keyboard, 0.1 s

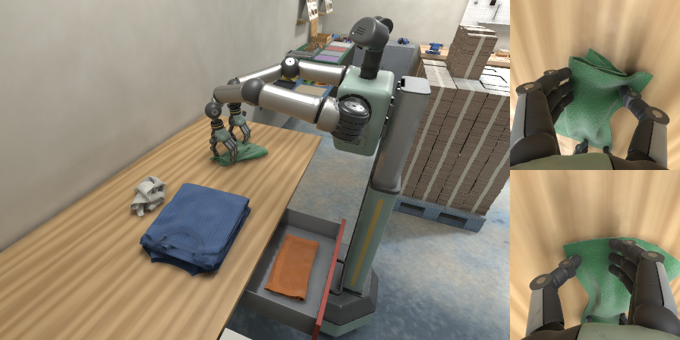R -57 750 1423, 16 99 -6, 91 -17 -37, 40, tips 0 -30 144, 23 29 146, 0 29 147, -23 29 146. L -119 744 1233, 22 97 -9, -90 24 37, 71, tips 0 47 145, 23 -42 147, 0 -42 147, -23 -42 147. Base. Camera 1635, 2 55 83, 100 -3 0

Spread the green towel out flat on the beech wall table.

R> a4 w2 x2 L> a3 w1 z14 thumb 0 3 0 index 0 -4 0 middle 0 -3 0 ring 0 -3 0
